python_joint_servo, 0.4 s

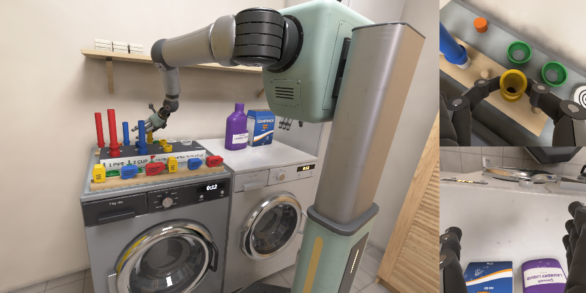R joints -24 110 19 143 -71 5 61, 325 -351 211, 0 0 -100, 0 100 0, 126, tips 0 -75 145, 23 74 147, 0 74 147, -23 74 147. L joints 89 17 -123 57 -41 -25 -117, 823 239 118, 67 24 -70, 34 -94 0, 20, tips 0 20 144, 23 -94 136, 0 -18 146, -23 -92 138. Torso joints 839. Base. Camera -304 613 409, 75 -58 -30, -59 -80 6
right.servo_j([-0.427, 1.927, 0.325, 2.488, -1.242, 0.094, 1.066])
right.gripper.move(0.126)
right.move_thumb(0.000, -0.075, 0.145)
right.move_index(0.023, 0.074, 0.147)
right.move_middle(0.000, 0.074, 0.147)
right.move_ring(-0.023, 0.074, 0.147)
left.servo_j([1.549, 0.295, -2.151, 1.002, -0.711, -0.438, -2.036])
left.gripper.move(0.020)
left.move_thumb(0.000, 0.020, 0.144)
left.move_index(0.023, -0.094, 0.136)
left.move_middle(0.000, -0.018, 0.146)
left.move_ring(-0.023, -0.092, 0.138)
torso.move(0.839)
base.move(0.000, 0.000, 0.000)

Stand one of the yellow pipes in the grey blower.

left.servo_j([1.622, 0.336, -2.131, 1.091, -0.769, -0.441, -2.023])
left.gripper.move(0.005)
left.move_thumb(0.000, -0.009, 0.130)
left.move_index(0.023, -0.085, 0.142)
left.move_middle(0.000, 0.024, 0.120)
left.move_ring(-0.023, -0.083, 0.142)
